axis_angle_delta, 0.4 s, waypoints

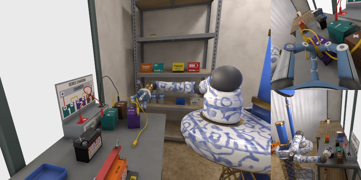R 428 -190 110, 42 88 -22, 48 -42 -77, 6, tips 0 -11 130, 11 9 132, -8 -2 130. Base. Camera 392 566 393, 5 -97 -26, -100 -4 -4

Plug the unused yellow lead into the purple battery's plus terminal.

position: -0.1 -0.1 -0.6; rotation: 0.95 -0.30 -0.02 1.4; gripper: 0.8; thumb: 0.0 1.6 -1.2; index: -2.4 -1.7 -2.4; middle: 2.1 -0.5 -1.9
base: 0.0 0.0 0.0
